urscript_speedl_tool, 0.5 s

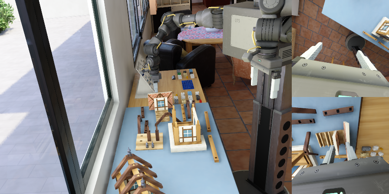R -8 799 1820, 1 100 0, -13 0 99, 34. L 376 438 927, 0 100 0, -21 0 98, 110. Base. Camera 978, -4 42 91, 100 10 0

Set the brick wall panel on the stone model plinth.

speedl(in_tool([0.018, 0.045, 0.021, -0.01, 0.00, 0.15]), a=5) # right
rq_move(175) # right
speedl(in_tool([0.000, 0.000, 0.000, 0.00, 0.00, 0.00]), a=5) # left
rq_move(0) # left
set_base([0.000, 0.000, 0.000])
